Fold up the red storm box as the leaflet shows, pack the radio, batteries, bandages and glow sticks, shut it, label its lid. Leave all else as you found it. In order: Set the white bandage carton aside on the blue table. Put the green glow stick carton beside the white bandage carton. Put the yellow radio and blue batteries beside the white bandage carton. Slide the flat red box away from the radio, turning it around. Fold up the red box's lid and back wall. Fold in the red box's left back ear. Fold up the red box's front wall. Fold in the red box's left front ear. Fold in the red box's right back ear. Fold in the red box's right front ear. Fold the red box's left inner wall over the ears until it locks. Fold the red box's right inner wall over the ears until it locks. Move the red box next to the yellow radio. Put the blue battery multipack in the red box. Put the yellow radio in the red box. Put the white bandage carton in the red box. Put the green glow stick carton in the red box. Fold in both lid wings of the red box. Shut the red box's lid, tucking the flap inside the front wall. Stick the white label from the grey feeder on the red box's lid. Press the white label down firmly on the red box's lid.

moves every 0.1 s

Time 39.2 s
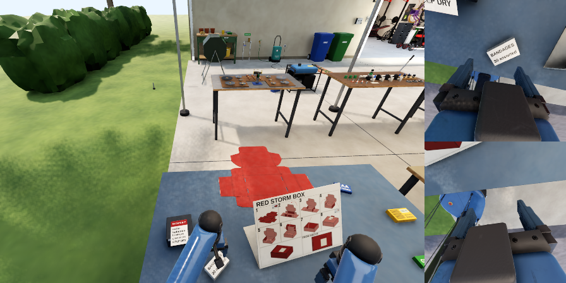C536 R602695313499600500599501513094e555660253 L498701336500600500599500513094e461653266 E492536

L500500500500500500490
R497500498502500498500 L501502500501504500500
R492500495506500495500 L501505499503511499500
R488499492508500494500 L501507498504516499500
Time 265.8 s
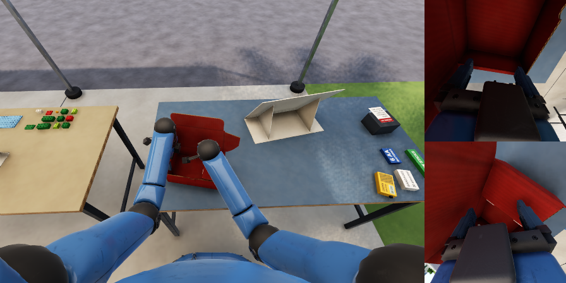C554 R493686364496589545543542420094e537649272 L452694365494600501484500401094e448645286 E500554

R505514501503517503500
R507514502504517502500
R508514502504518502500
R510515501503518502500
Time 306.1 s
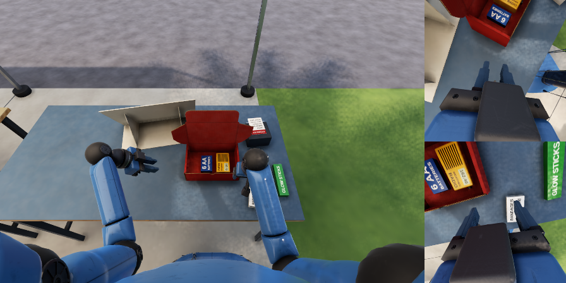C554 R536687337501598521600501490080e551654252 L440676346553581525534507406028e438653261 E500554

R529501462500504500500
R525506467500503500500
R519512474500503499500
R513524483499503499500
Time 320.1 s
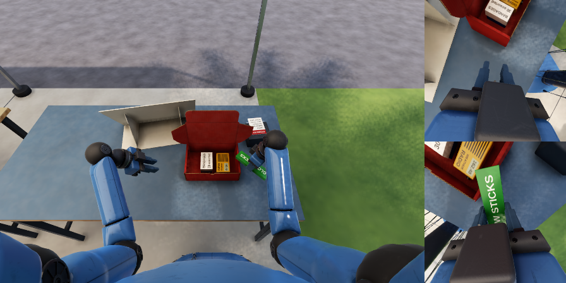C554 R541686353485598514567500574041e553651268 L440676346553581525534507406028e438653261 E500554

R460500505500483500500
R460501505500482501500
R460500505500482501500
R460500505500482500500
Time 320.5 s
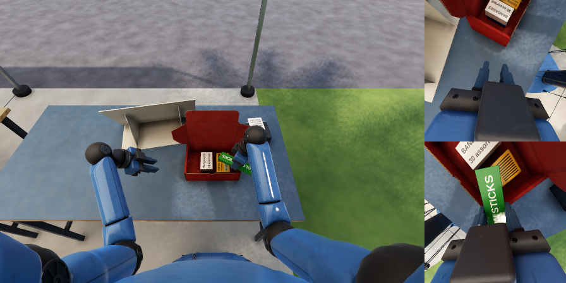C554 R523686355481598509545500589041e548650273 L440676346553581525534507406028e439653261 E500554

R460500505500482500500
R461500505500482500500
R461501505500482500500
R461501505500482501500
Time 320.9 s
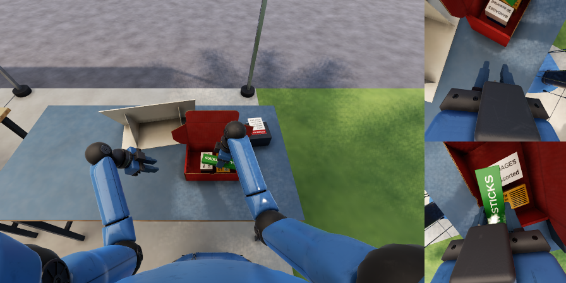C554 R505687358480598503518500598041e542646280 L440676346553581525534507406028e439653261 E500554

R461500505500483501500
R464500504500484500500
R478499502500490500500
R493499501
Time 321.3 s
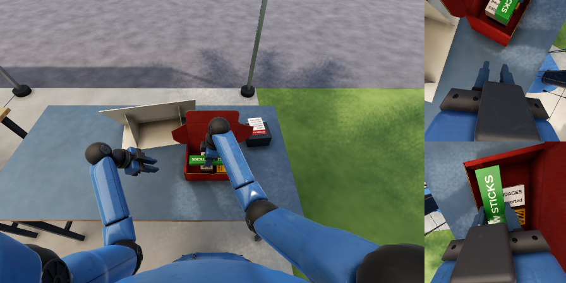C554 R493687359480598499499501600041e536642286 L440676346553581525534507406028e439653260 E500554

hold
hold
hold
hold
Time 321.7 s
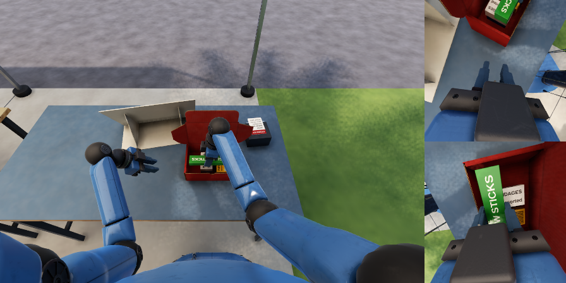C554 R493687359479598499500501600041e535642286 L440676346553581525534507406028e438653261 E500554

R499515506
R499530512
R500532510
R501526505501499500500
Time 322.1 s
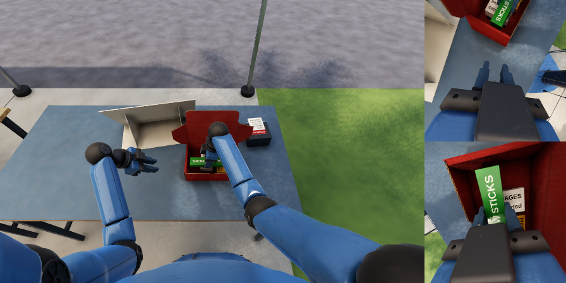C554 R493698363479598499500501600041e535641289 L440676346553581525534507406028e439653260 E500554

R501514502
R500503500
R500500499
hold
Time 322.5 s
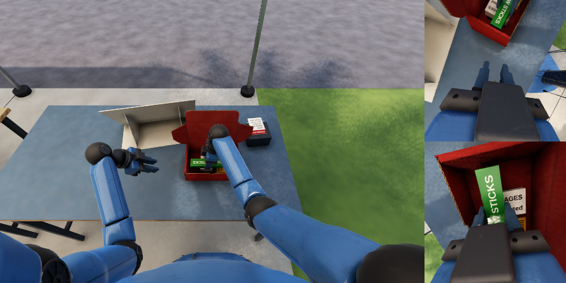C554 R493700363479598500499500600041e535641289 L440676346553581525534507406028e439653261 E500554

R500500500500500500514 L500500500500500500512
hold
hold
hold
hold
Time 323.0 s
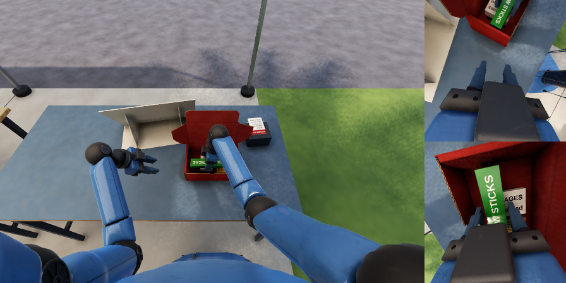C554 R493701363479598500499500600055e535641289 L440676346553581525534507406040e439653261 E500554

hold
R500496500
R501478498
R503459496500501501500
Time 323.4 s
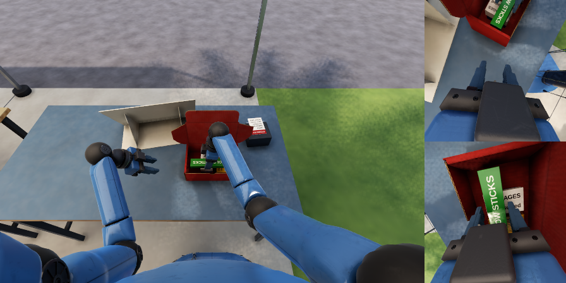C554 R493694363479598500499500600055e535641288 L440676346553581525534507406040e439653260 E500554

R512456498500501503500
R523463502499500506500 L501496501501500500500
R533468506499500508500 L503481508504500501500
R539471510500500509500 L506465516507500501500
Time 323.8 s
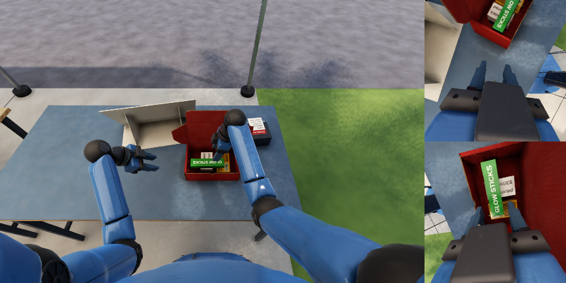C554 R505678364470595500500500600055e541642289 L441670348552580529534511407040e438652262 E500554

R542473511502501510500 L509459521508500501500
R541473511504501511500 L510461525506500500500
R541473511507500510500 L511469530502500497500
R541472511510499510500 L513478536498499495500
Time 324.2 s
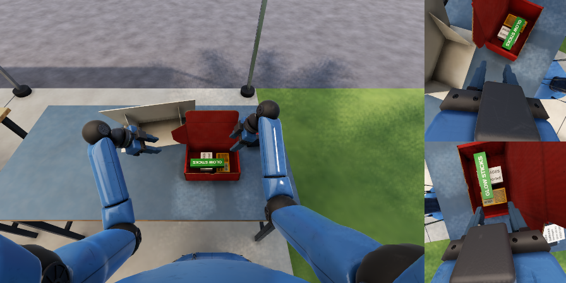C554 R523665369455589508501491600055e550642290 L446655360554577533534516407040e436649272 E500554

R542472511512499509500 L515489540493499494500
R541473512511499507500 L515499541491499493500
R539478517507499507500 L514509539492499493500
R534484522503499508500 L513516533495499495500
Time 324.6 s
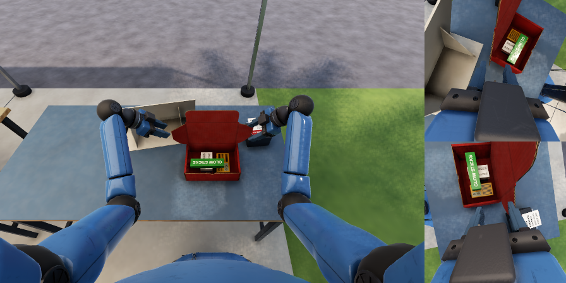C554 R541655376444581519501478597055e560641291 L452656378561575525536501407040e434642289 E500554

R522496524495499508500 L513519521498500497500
R510507524487500508500 L513518511
R503510521485500507500 L513518505
R500510517486500506500 L512516504
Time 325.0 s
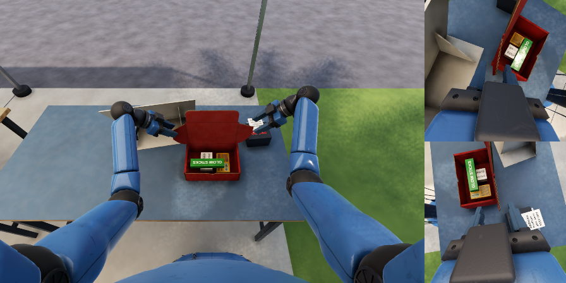C554 R545657386435576505502495600055e566631305 L458664383563574524536500407040e436640292 E500554

R493513510492500503500 L507509502
R487516503 L502502500
R485517499500501500500
R486515499
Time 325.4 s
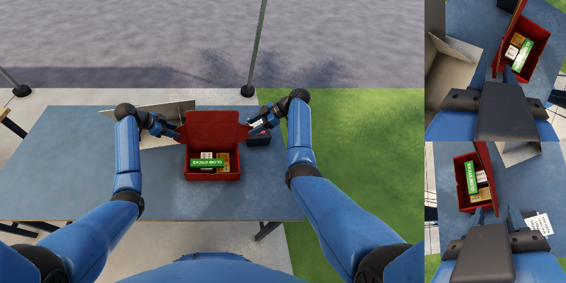C554 R540664388433574501503500600055e565627308 L459666383563574524536500407040e437640292 E500554

R491509499500500500500
L500500500
hold
hold
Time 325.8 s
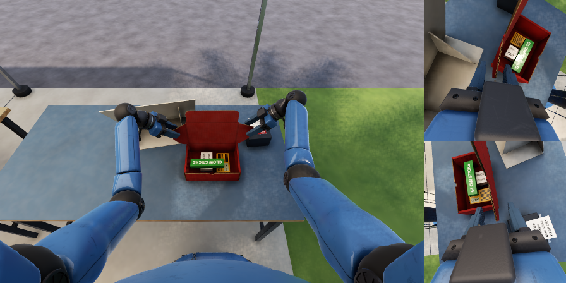C554 R538666387433574501502500600055e564628308 L459666383562574524536500407040e437640292 E500554

hold
hold
hold
R500500500 L499499500
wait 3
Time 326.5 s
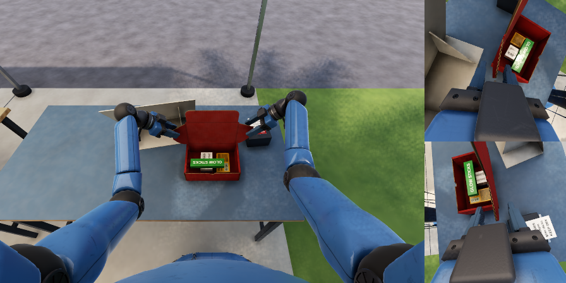C554 R539666388433574501502500600055e564628308 L459665383562574524536500407040e436640292 E500554

R500499500500500500460 L500500499500500500460
R500499500500500500460
R500500500500500500460
hold
R500500499500500500460
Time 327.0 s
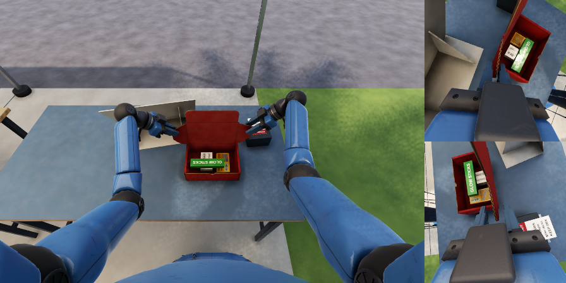C554 R539666388433574501502500600030e564628308 L459666383562574524536500407009e437640292 E500554

R500499499500500500470
hold
hold
R500500500
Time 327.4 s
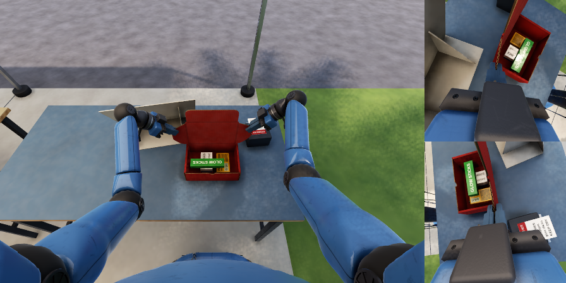C554 R539666387433574501502500600006e564628308 L459666383563574524536500407002e436640292 E500554

hold
R499500498500504500500 L500499499500497500500
R498500494500511500500 L500499497499494500500
R498500491500516500500 L500499495500491500500
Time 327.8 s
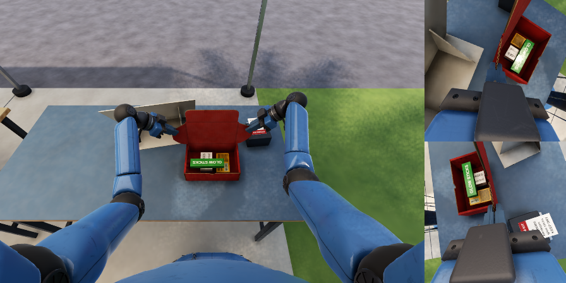C554 R538666386433574506510501599006e563631304 L459665382562574526540499408002e437641290 E500554

R497500490500518500500 L501499494500487500500
R497499491500519500500 L502499494500485501500
R496499492500519500500 L504499495500486500500
R496500493500518500500 L504500495499486500500
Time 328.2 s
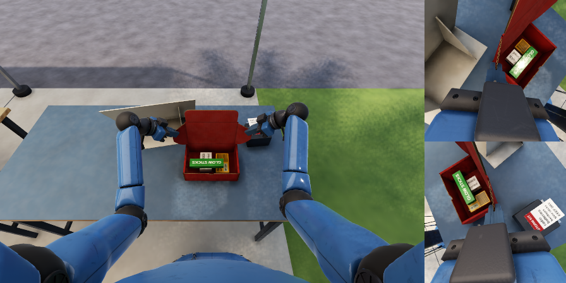C554 R538665383438575525538501593003e561641292 L460665381555574539558500419002e440646282 E500554

R496500494500518500500 L505500495499486500500
R495499494500518500500 L505500495500486500500
R495499494501519500500 L505499495500486500500
R495499494501519500500 L505499495500486500500
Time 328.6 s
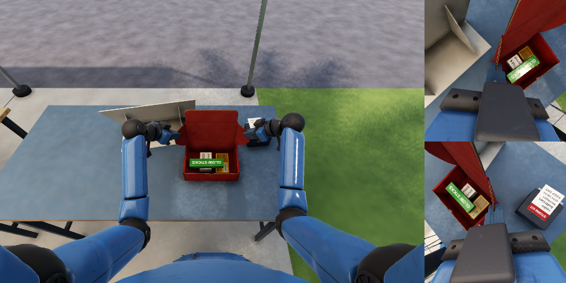C554 R536666380448575541562501578003e557647280 L462665378544574550575500434002e443649274 E500554

R494499494500518500500 L506499496499486500500
R494500494501517500500 L506500496500486500500
R494500493503517500500 L506501495502486500500
R493500492504517501500 L506502493503486500500
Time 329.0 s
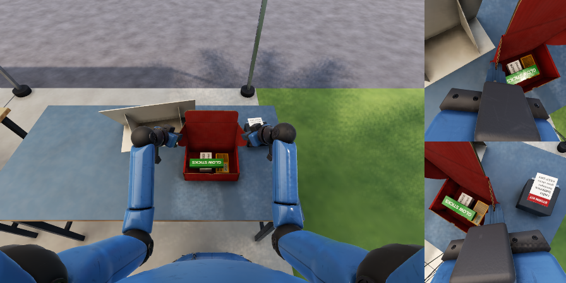C554 R534666377461574555582499558003e554651270 L464666377532573560588501452002e445651267 E500554

R493501491505517501500 L505502492504487500500
R493501492506517501500 L505502492504487500500
R493501492506516501500 L505502492505487499500
R492501493506516502500 L506503493505487499500
